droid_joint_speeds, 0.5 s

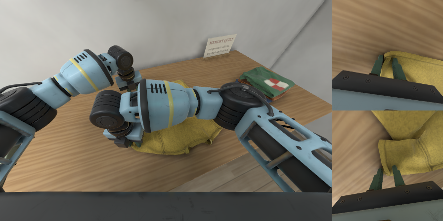R joints 112 -8 -89 91 81 -96 105, 375 122 814, 0 -5 -100, -10 -99 5, 27. L joints 109 25 -76 71 73 -89 69, 646 166 814, 10 -2 -99, 41 -91 6, 27. Torso joints 333. Base. Head 0 52. Camera 212 0 1227, 62 0 -79, 0 -100 0

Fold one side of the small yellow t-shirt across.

[0.00, 0.03, 0.00, 0.04, 0.00, -0.01, 0.02, 0.87, 0.00, -0.02, 0.00, -0.02, 0.00, 0.01, -0.01, 0.87, 0.000, 0.000, 0.001, 0.000, 0.00, 0.00]
